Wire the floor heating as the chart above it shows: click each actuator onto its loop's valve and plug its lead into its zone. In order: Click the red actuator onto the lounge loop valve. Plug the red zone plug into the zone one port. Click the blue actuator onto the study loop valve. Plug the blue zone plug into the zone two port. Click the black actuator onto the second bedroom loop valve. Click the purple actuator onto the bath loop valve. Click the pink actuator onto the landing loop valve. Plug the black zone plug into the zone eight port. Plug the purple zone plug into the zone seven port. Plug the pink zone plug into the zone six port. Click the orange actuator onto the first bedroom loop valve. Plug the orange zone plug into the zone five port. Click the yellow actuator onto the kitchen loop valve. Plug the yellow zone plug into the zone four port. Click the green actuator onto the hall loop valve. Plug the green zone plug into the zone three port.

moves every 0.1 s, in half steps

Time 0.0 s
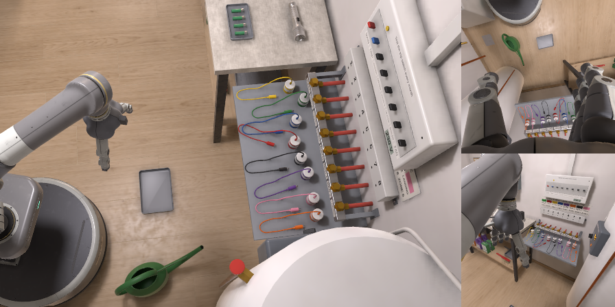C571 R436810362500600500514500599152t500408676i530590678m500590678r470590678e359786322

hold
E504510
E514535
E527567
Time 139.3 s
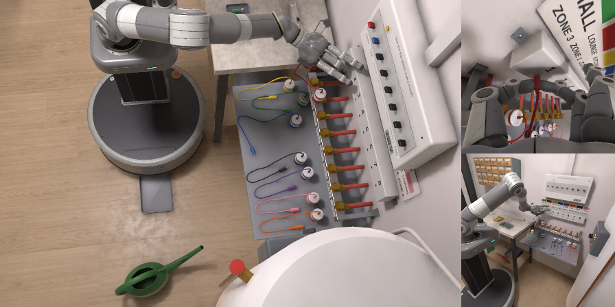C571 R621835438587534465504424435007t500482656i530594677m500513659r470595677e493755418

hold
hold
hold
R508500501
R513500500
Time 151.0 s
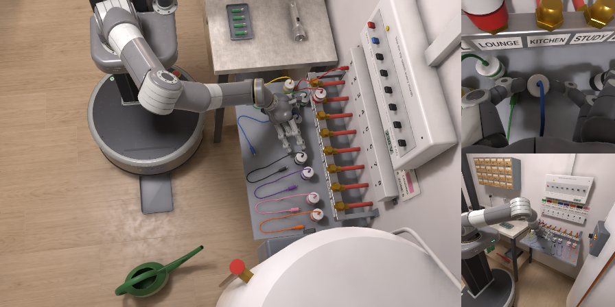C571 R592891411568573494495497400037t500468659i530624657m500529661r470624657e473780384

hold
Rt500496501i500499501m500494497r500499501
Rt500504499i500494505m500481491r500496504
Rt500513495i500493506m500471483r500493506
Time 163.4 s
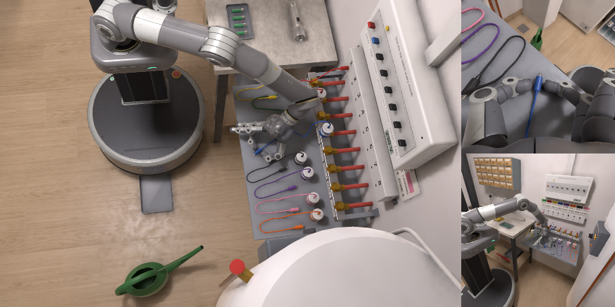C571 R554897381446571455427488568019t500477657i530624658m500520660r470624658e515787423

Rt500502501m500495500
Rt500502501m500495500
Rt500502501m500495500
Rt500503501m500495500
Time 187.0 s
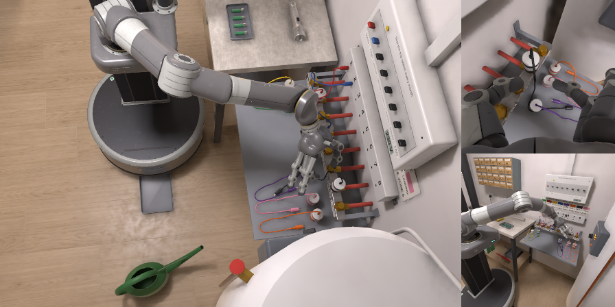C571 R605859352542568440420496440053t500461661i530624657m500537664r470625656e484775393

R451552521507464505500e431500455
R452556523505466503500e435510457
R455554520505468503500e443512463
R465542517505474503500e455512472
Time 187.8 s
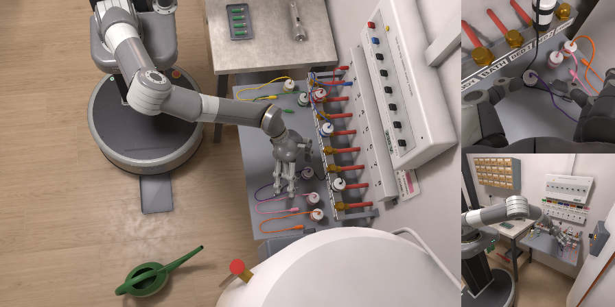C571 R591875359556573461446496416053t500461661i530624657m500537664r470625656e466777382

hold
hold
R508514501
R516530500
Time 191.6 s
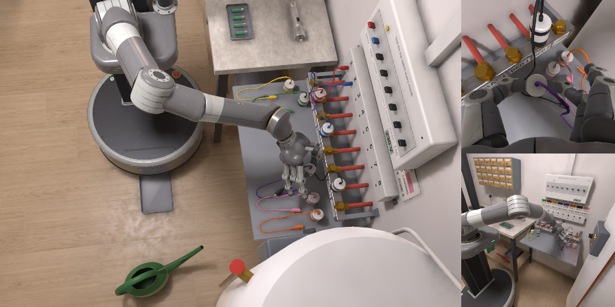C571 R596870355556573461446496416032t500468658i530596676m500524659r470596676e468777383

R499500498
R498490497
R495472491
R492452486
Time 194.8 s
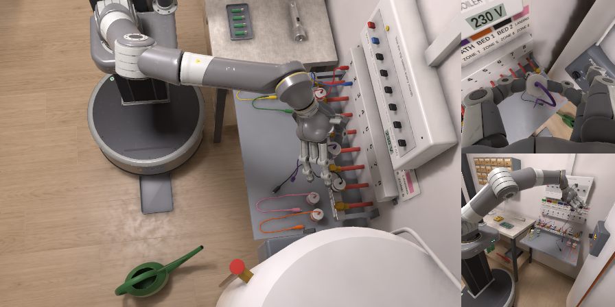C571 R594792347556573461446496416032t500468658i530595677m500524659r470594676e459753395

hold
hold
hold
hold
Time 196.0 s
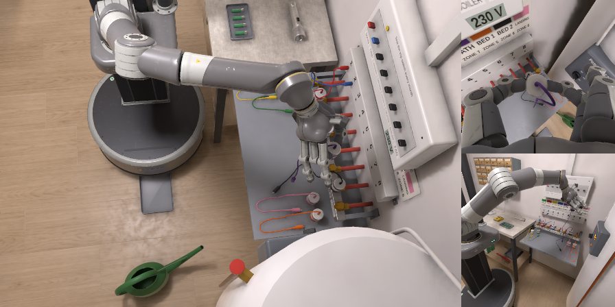C571 R594792347556573461446496416032t500468658i530595677m500524659r470594676e459753395

hold
hold
hold
hold
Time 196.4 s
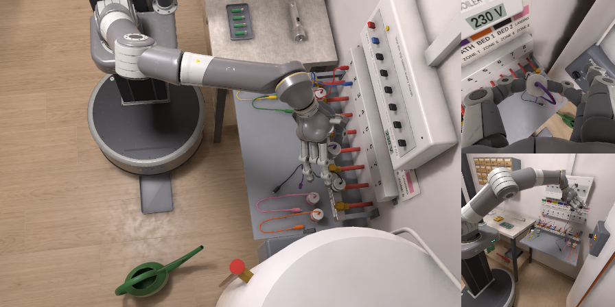C571 R594792347556573461446496416032t500468658i530595677m500524659r470594676e459753395

hold
hold
hold
hold
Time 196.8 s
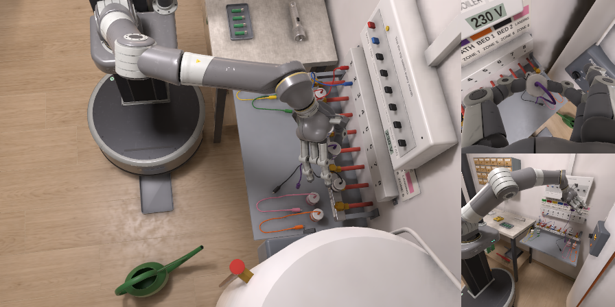C571 R594792347556573461446496416032t500468658i530595677m500524659r470594676e459753395

hold
hold
hold
hold
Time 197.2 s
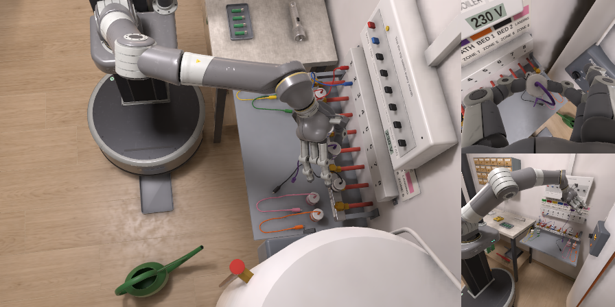C571 R594792347556573461446496416032t500468658i530595677m500524659r470594676e459753395

hold
hold
hold
R497498502
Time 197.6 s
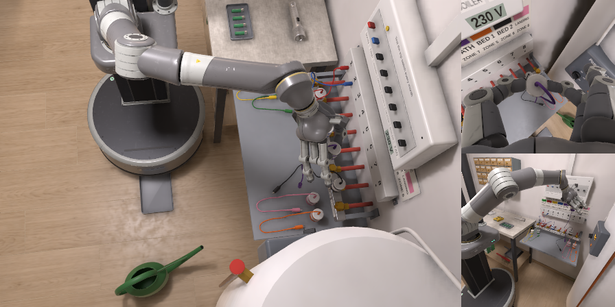C571 R594792347556573461446496416032t500468658i530595677m500524659r470594676e459753395

R487500513500504500500
R476502524500508500500
R466504532500512500500
R462506533500512500500
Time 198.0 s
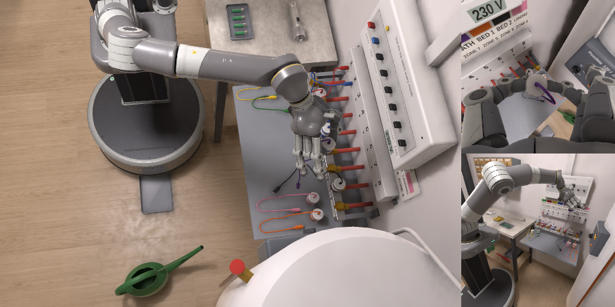C571 R591792350555573459442497418032t500468658i530595677m500524659r470594676e455748398

R464508531501512502500
R464512531501512502500
R464516528500510500500e475472523
R461518525500510500500e475476523
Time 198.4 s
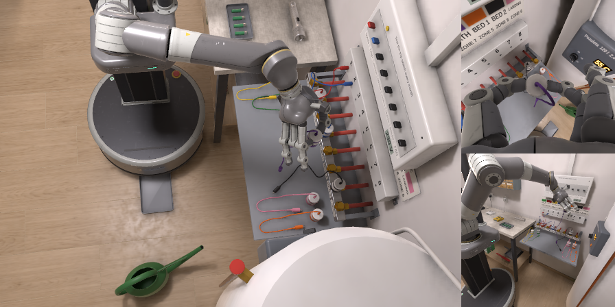C571 R581795358550573453434497425032t500468658i530595677m500524659r470594676e449740404

R461522518501512502500e480476523
R464528516501512502500
R466534509501510502500
R468538502501508502500
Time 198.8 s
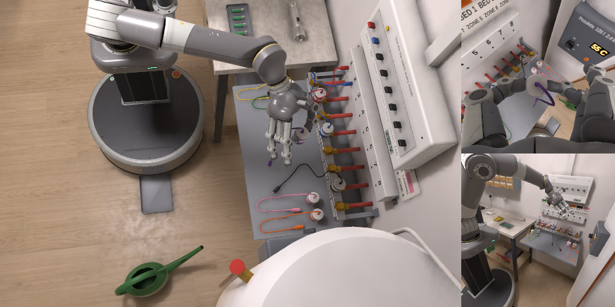C571 R573801361546573449428497431032t500468658i530595677m500524659r470594676e444735409

R473540498501506502500
R480544498500506500500
R486546498500506500500
R492548499500506500500
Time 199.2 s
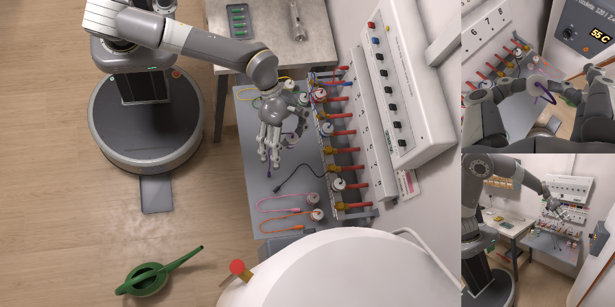C571 R568811361543573447425497434032t500468658i530595677m500524659r470594676e444734411

R499548498501506502500
R503548500501506502500
R507548499500506500500
R508548501500506500500e526518485
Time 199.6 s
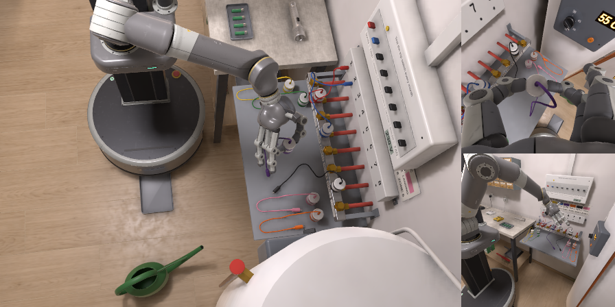C571 R569822360541573445422497438032t500468658i530595677m500524659r470594676e449736409

R511548501500504500500e528522483
R514546502500504500500e529522485
R518544504500504500500e533522484
R522542505e534524486
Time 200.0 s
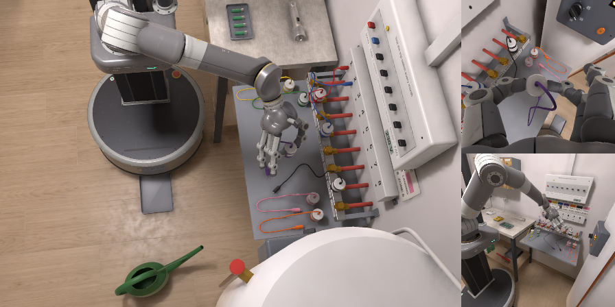C571 R572833361538573444420497441032t500468658i530595677m500524659r470594676e456741405

R528540506500502500500e537526489
R529536508e540526489
R531532511500502500500e540526489
R536530513499502498500e539528492
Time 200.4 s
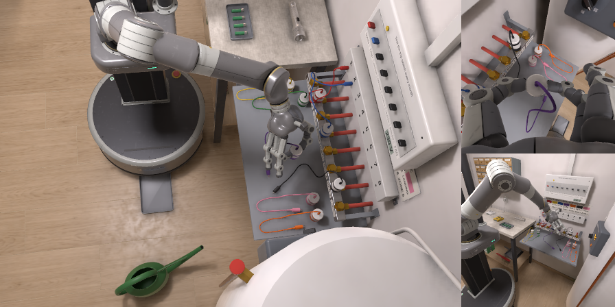C571 R579841362537574444419497442032t500468658i530595677m500524659r470594676e464747402

R538528513
R540524515
R541520516
R541520516
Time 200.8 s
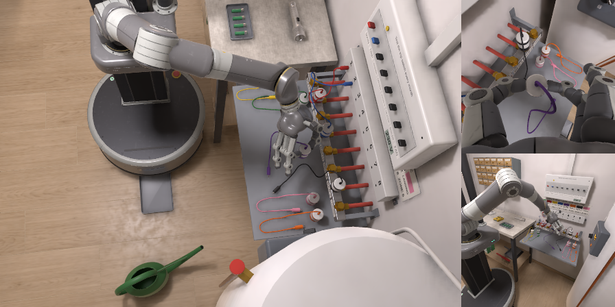C571 R588847365537573443418497442032t500468658i530595677m500524659r470594676e473754402

R542518518
R542514518500498500500
R542514518
R542514518
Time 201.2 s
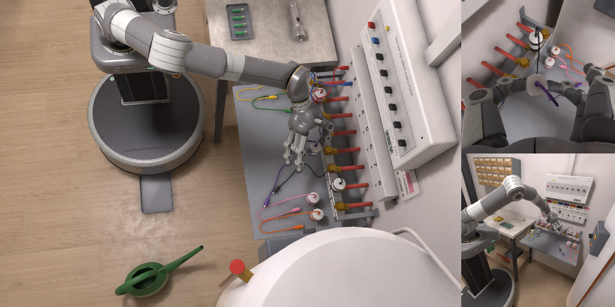C571 R597851369538573443419496442032t500468658i530595677m500524659r470594676e482759403

R542514518e535532503
R544514517
R542514515499498498500
R541514516
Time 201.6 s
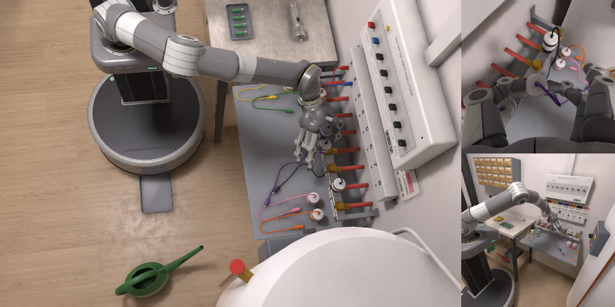C571 R607855373538573443419496441032t500468658i530595677m500524659r470594676e490766404

R537514512500498500500
R533512507
R518508504
hold
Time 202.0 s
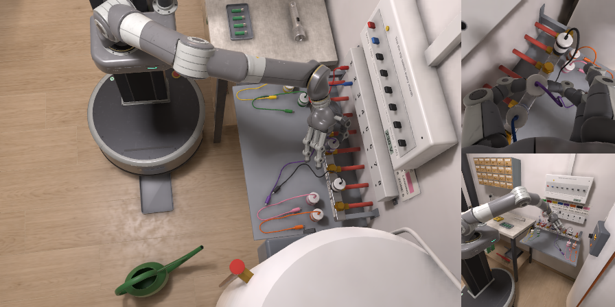C571 R614858374538573444420496441032t500468658i530595677m500524659r470594676e496772406

R500498500
hold
R498498501
R493482501
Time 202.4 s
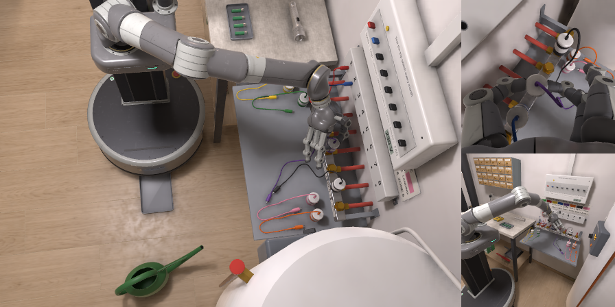C571 R614857374538573444420496441032t500468658i530595677m500524659r470594676e496772406

R486462501
R473450508
R462444517500498500500
R455440523500496500500e450444498
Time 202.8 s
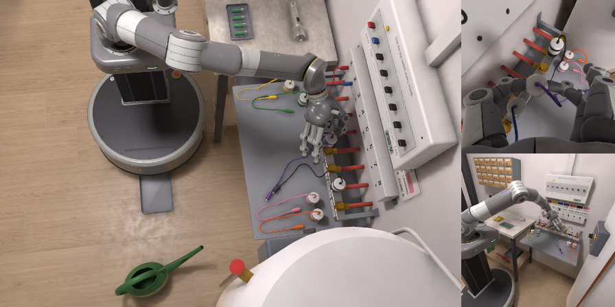C571 R609848376539573444420497440032t500468658i530595677m500524659r470594676e489763407

R450440527500496500500
R449448532
R451456538501498502500
R455464543501496502500
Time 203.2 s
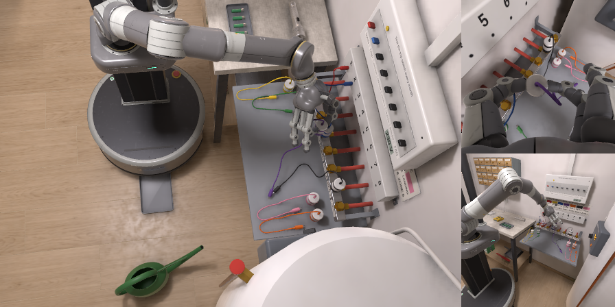C571 R598836384541573445422497438032t500468658i530595677m500524659r470594676e478750409

R456470545
R459472548
R459476548
R460480547501498502500e470470524
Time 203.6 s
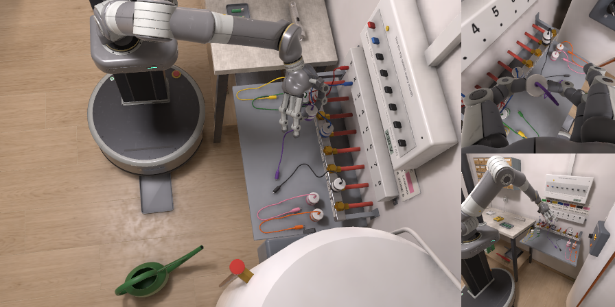C571 R589830394542573445423497437032t500468658i530595677m500524659r470594676e471740415

R462482545e472474522
R463484544e475472527
R466484544e478472530
R469486545e479474529
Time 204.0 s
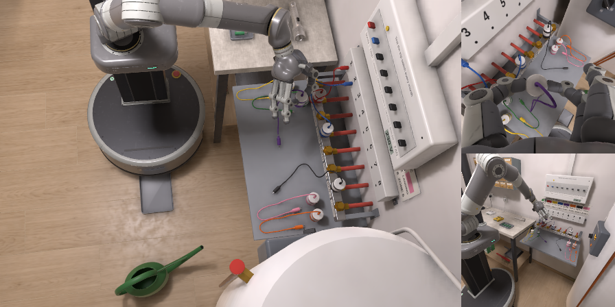C571 R581826404542573446423497436032t500468658i530595677m500524659r470594676e464734421

R469488542e479478529
R471490538500498500500
R476492531
R486496518
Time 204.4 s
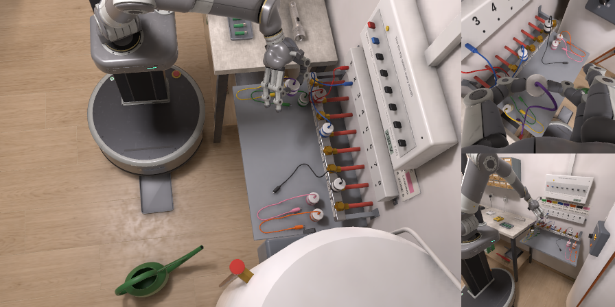C571 R574824413543573446424497435032t500468658i530595677m500524659r470594676e460729427

hold
hold
hold
R500498500
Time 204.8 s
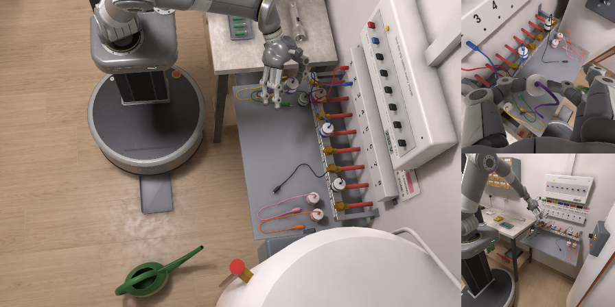C571 R574824413543573446424497435032t500468658i530595677m500524659r470594676e459729428

hold
hold
hold
hold
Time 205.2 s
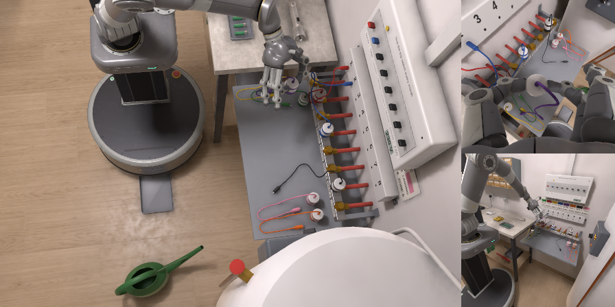C571 R574824413542573446424497435032t500468658i530595677m500524659r470594676e459729428

hold
hold
hold
hold
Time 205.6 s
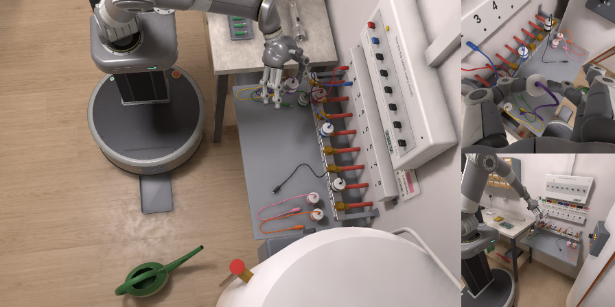C571 R574824413542573446424497435032t500468658i530595677m500524659r470594676e459729428

hold
R505490516
R512478534
R517466550
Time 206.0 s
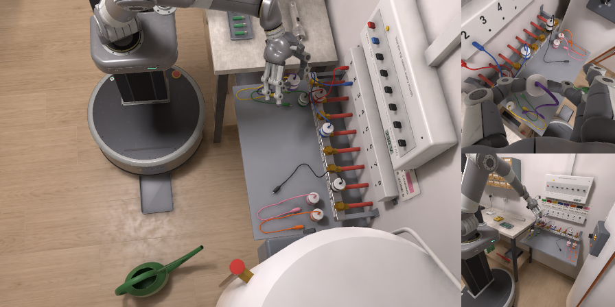C571 R576822417543573447424497435032t500468658i530595677m500524659r470594676e460729429

R519460559
R519458559498498501500
R515456557498496501500
R510452551500494500500e498494514
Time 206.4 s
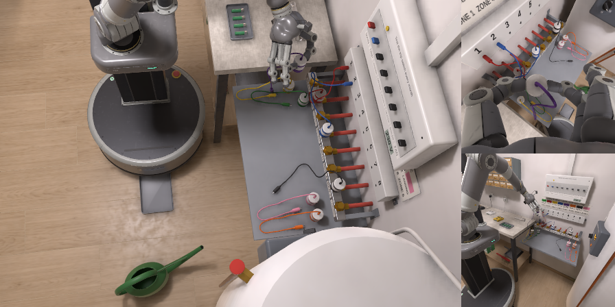C571 R580813430543573447425496434032t500468658i530595677m500524659r470594676e463727435

R503450546502492499500
R492448532500488500500
R484448515500486500500
R479456486500490500500
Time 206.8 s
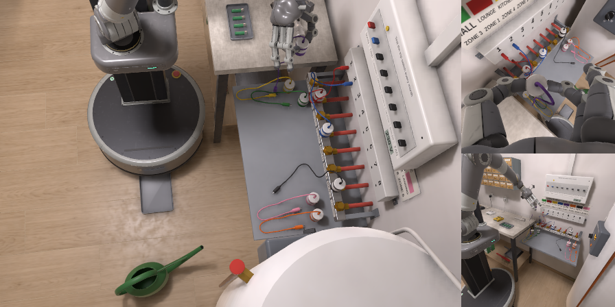C571 R579801437547573451431497428032t500468658i530595677m500524659r470594676e456724439

R479466458500496500500
R484480441e469496489
R490492432501506502500
R494500428500510500500
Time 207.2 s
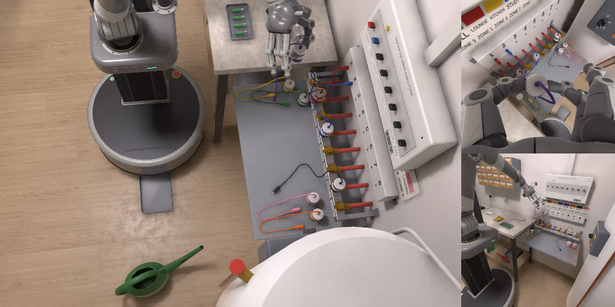C571 R575796425547573451431497428032t500468658i530595677m500524659r470594676e449723437

R497504428500510500500
R497506428500510500500
R496510424500512500500
R497516428500512500500
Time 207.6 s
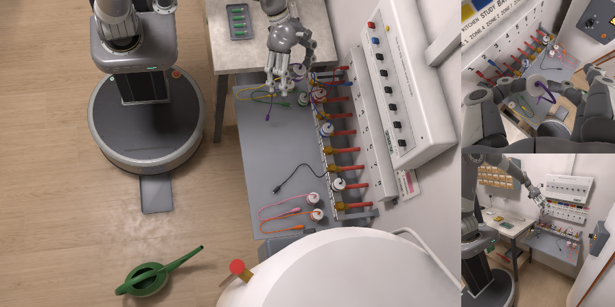C571 R574798409543573447425497434032t500468658i530595677m500524659r470594676e449724433

R496520434499512498500
R495528435499510498500e509514470
R495540442500508500500
R495554455500506500500
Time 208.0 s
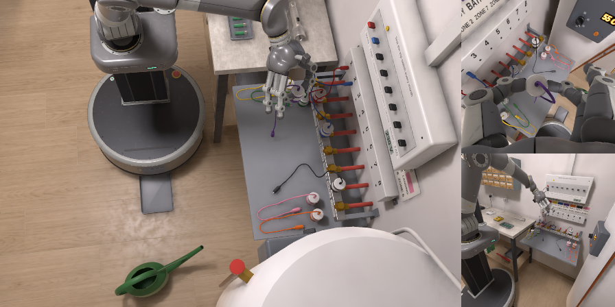C571 R573805394539573444420497440032t500468658i530595677m500524659r470594676e451727426

R496562472
R500566480
R507570479
R521570475e535536457
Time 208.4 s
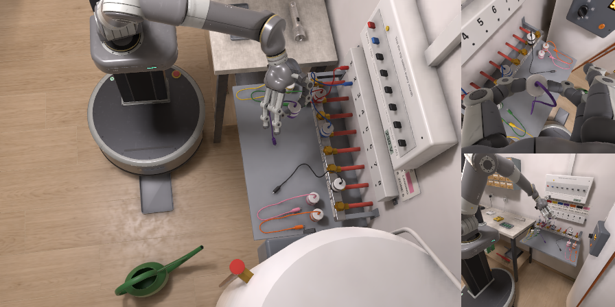C571 R574820389538573444419497441032t500468658i530595677m500524659r470594676e456732420

R532564472500498500500e540544451
R541558465
R550552463499496498500
R556548468
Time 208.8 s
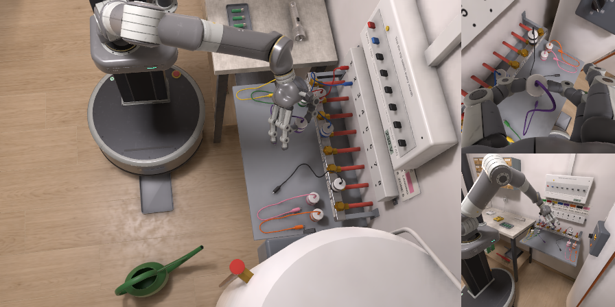C571 R583833381539573444420496440032t500468658i530595677m500524659r470594676e466742410

R557546473
R558546477
R560548483
R561546487e553560484
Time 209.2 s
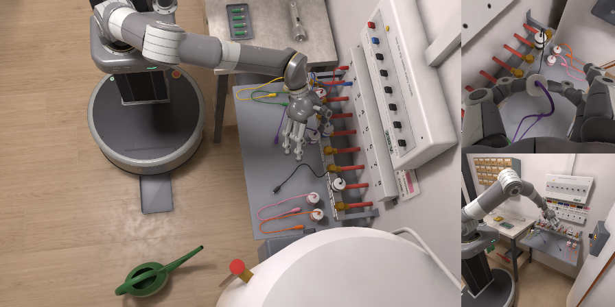C571 R596845376539573444421496439032t500468658i530595677m500524659r470594676e479754405

R561544493
R559542494
R556538497500500500500
R547530498
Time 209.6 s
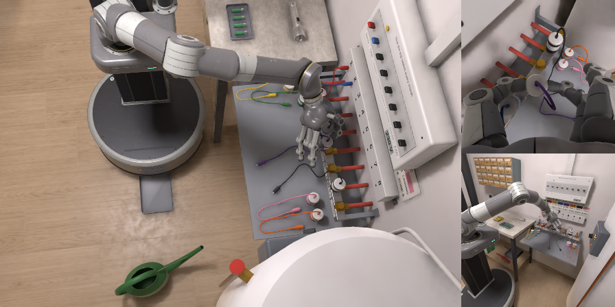C571 R609855374539573444421496439032t500468658i530595677m500524659r470594676e491768404

R537520502
R520506502
R507498502
hold
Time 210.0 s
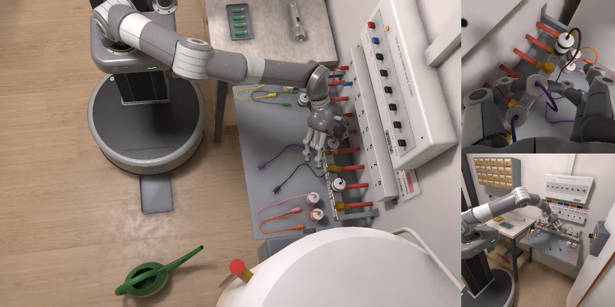C571 R614858375539573444421496439032t500468658i530595677m500524659r470594676e495772405

hold
hold
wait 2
R499496498
hold
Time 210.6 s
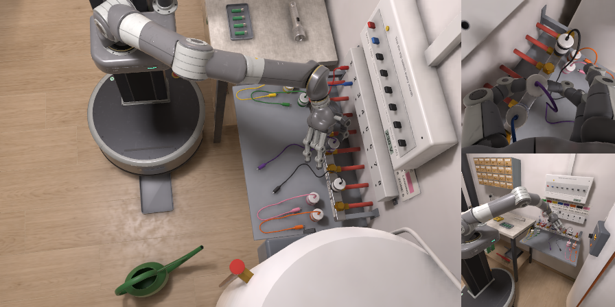C571 R614857374539573444421496439032t500468658i530595677m500524659r470594676e495772405

hold
hold
R499510498
R498518497
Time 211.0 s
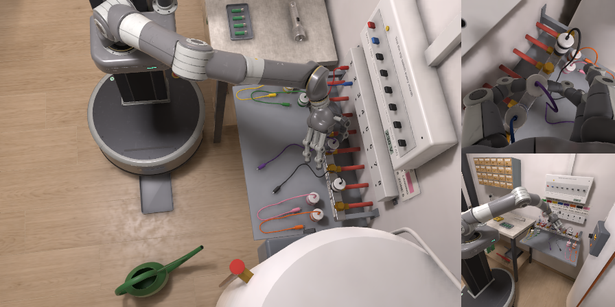C571 R614858374539573444421496439032t500468658i530595677m500524659r470594676e495772405

R499520498
R499518498
R499518498
R500520500
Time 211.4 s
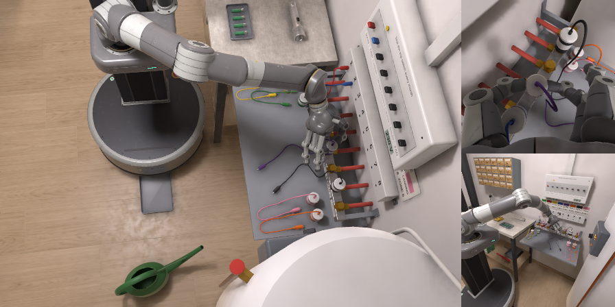C571 R614863374539573444421496439032t500468658i530595677m500524659r470594676e496774404

R498524501
R497526500
R497536500e505520493
R497544502501500502500e507524492
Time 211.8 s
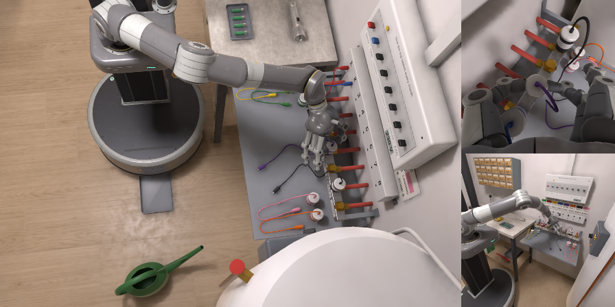C571 R614864374540572444421497439032t500468657i530595677m500524658r470594676e496776404

R497544502
hold
hold
R497530502
R497518502
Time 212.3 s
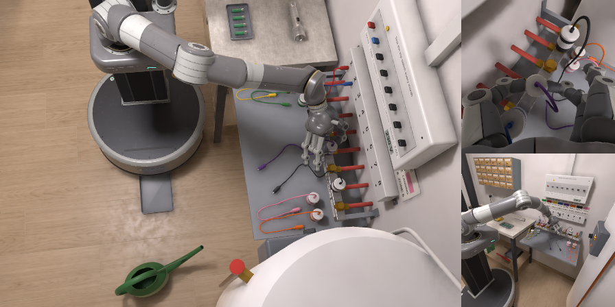C571 R614864374540573444421497439032t500468657i530595677m500523658r470594676e496776404

R497506502
R497494502
R497494502
hold
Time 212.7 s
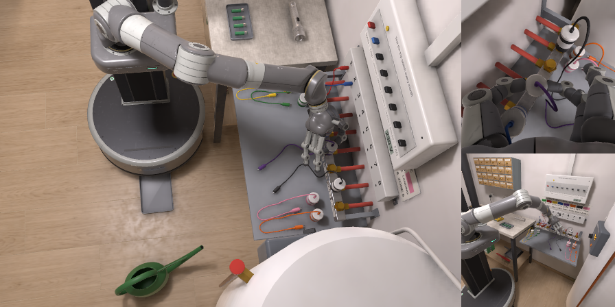C571 R614864374539573445421497439033t500468658i530595677m500523659r470594676e496775404

hold
R497500502t500520491i500503498m500471484r500504499
R497502502t500510498i500514492m500486495r500513494
Rt500499502i500517491m500506503r500521488
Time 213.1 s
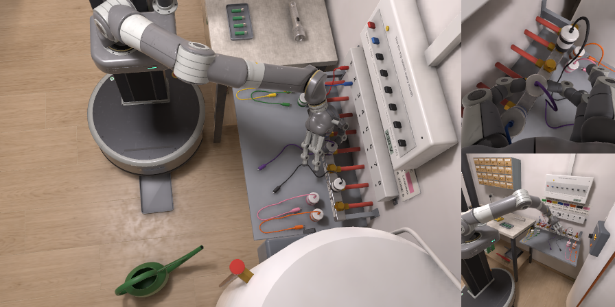C571 R614863374540573444421497439034t500467658i530602672m500524660r470602673e496775404

Rt500494503i500522486m500514504r500521486
Rt500493503i500517488m500515504r500516489
Ri500512490r500511491
Rt500497501m500503500r500506495
